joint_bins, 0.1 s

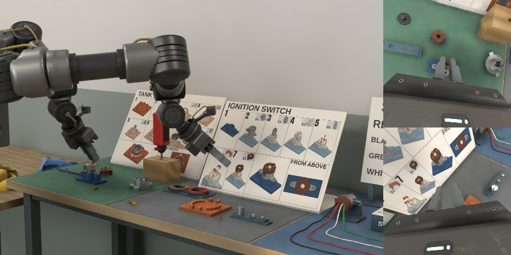R joints 101 46 -119 99 -69 -44 1, 636 -472 123, 58 -47 -67, -63 -78 0, 24. L joints 104 -8 -122 103 -67 -27 21, 554 3 81, 58 1 -81, 0 -100 -1, 11. Torso joints 758. Base. Camera -707 -1482 491, 75 64 -16, 65 -76 1

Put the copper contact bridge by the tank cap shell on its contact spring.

128 128 128 128 128 128 128 55 127 128 128 127 128 128 128 1 128 128 128 128
